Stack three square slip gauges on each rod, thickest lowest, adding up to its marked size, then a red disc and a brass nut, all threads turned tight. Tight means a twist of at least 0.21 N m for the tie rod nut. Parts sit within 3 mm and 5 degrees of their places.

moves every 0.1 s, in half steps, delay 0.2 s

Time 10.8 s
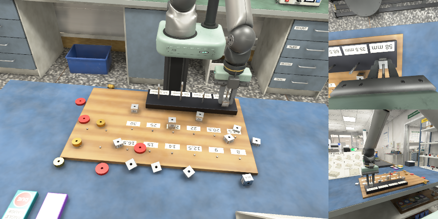C541 R558633416500600499600500492038e541507475

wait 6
R502488499
R502476495
R501474473498498501500
R501478447498496501500
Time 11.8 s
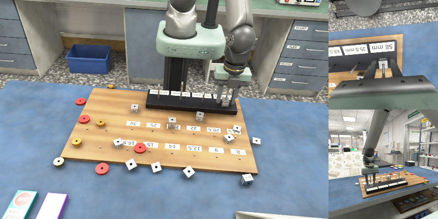C541 R558632416500600500600500492038e541507476

R500484419496492500500
R501488402493490499500
R502492394493490499500
R504496394493488499500
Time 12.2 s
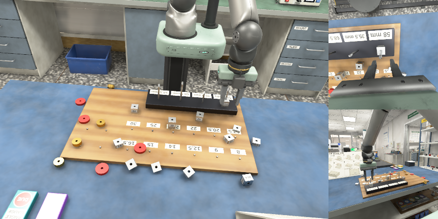C541 R558627405500600497600500496038e540509473

R501496393491488500500
R501496393491488500500
R504498394491488500500
R503500392491488500500
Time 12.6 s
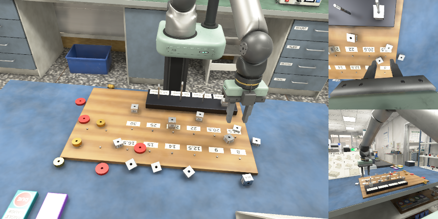C541 R559625382501600492600499504038e539520462

R502506394491490500500
R503514398491490500500
R504528420493492499500
R502538445494494501500
